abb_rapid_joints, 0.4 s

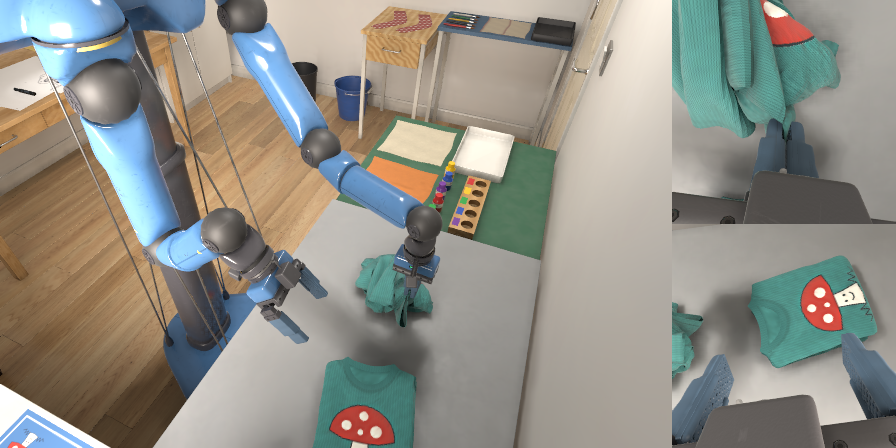R joints 16 -3 138 14 -97 -15, 480 -276 283, 64 6 -76, 9 -100 0, 94. L joints -22 40 50 0 -90 108, 617 -2 107, 0 0 -100, 100 -7 0, 5. Torso joints 745. Base. Camera 712 -698 958, -29 67 -68, 92 40 1
T_ROB_R: MoveAbsJ [16.1,-3.1,138.4,13.8,-97.1,-15.0], vmax, fine, tool0;
T_ROB_R: g_MoveTo 94.0;
T_ROB_L: MoveAbsJ [-22.2,40.2,50.1,-0.2,-90.5,107.9], vmax, fine, tool0;
T_ROB_L: g_MoveTo 5.3;
Set_torso [744.7];
Set_base [0.0,0.0,0.0];

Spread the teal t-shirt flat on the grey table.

T_ROB_R: MoveAbsJ [16.1,-3.6,137.8,13.8,-96.0,-15.3], vmax, fine, tool0;
T_ROB_L: MoveAbsJ [-22.2,40.5,48.9,-0.2,-89.5,107.9], vmax, fine, tool0;
T_ROB_L: g_MoveTo 0.0;
Set_torso [786.8];
Set_base [-0.1,0.0,0.0];
